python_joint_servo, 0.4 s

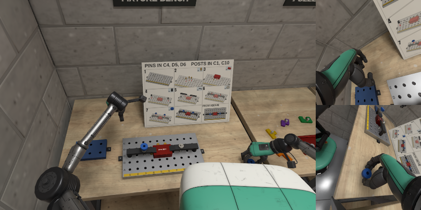R joints 72 87 -88 97 126 -56 -78, 399 -378 17, 0 1 -100, 33 94 1, 35, tips 15 21 124, 24 70 126, 6 71 126, -10 40 66, -21 39 59. L joints 75 46 -59 90 47 -81 47, 619 245 177, 2 3 -100, -98 -18 -2, 22, tips 16 -21 107, 17 -73 108, 7 -44 74, -10 -40 66, -22 -39 60. Torso joints 301. Base. Camera -23 166 888, 69 -11 -71, -11 -99 4
right.servo_j([1.250, 1.522, -1.540, 1.697, 2.190, -0.977, -1.368])
right.gripper.move(0.035)
right.move_thumb(0.015, 0.021, 0.124)
right.move_index(0.024, 0.070, 0.126)
right.move_middle(0.006, 0.071, 0.126)
right.move_ring(-0.010, 0.040, 0.066)
right.move_little(-0.021, 0.039, 0.059)
left.servo_j([1.308, 0.794, -1.037, 1.569, 0.819, -1.416, 0.818])
left.gripper.move(0.022)
left.move_thumb(0.016, -0.021, 0.107)
left.move_index(0.017, -0.073, 0.108)
left.move_middle(0.007, -0.044, 0.074)
left.move_ring(-0.010, -0.040, 0.066)
left.move_little(-0.022, -0.039, 0.060)
torso.move(0.301)
base.move(0.000, 0.000, 0.000)

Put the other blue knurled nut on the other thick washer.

right.gripper.move(0.017)
right.move_thumb(0.015, 0.023, 0.124)
right.move_index(0.024, 0.067, 0.125)
right.move_middle(0.006, 0.064, 0.126)
right.move_little(-0.021, 0.039, 0.060)
left.move_index(0.016, -0.073, 0.108)
left.move_middle(0.007, -0.044, 0.073)
left.move_little(-0.021, -0.039, 0.060)
